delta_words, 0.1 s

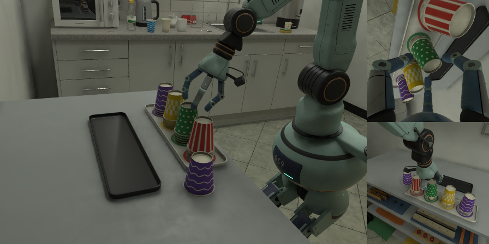R 61 327 797, -39 91 -13, -87 -41 -28, 68, tips 0 -42 147, 36 21 146, -36 21 146. Base. Camera 1306, 3 44 90, 100 -7 0

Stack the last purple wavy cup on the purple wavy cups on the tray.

R right 4 up 36 near 28 ccw 5 open 2t500500500i502501500m498501500 B500500500
